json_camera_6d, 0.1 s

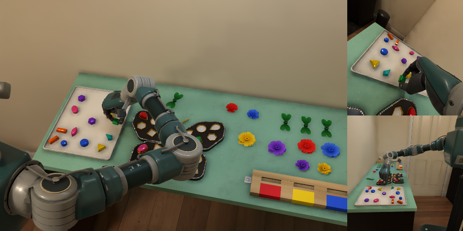R -202 14 1493, 1 63 77, -92 -29 25, 7, tips 15 30 125, 16 61 125, 7 44 64, -10 41 57, -22 40 52. Base. Camera 1967, -4 -65 -76
{"arm": {"position": [-0.202, 0.014, 1.493], "rotation": [-0.388, 0.715, -0.582, -0.922, -0.293, 0.254], "gripper": 0.007, "thumb": [0.015, 0.030, 0.125], "index": [0.016, 0.061, 0.125], "middle": [0.007, 0.044, 0.064], "ring": [-0.010, 0.041, 0.057], "little": [-0.022, 0.040, 0.052]}, "base": [0.000, 0.000, 0.000]}

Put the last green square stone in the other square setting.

{"arm": {"position": [-0.154, 0.021, 1.480], "rotation": [-0.474, 0.685, -0.553, -0.880, -0.361, 0.308], "gripper": 0.000, "thumb": [0.016, 0.044, 0.121], "index": [0.018, 0.050, 0.122], "middle": [0.007, 0.045, 0.062], "ring": [-0.011, 0.042, 0.056], "little": [-0.021, 0.040, 0.052]}, "base": [0.000, 0.000, 0.000]}
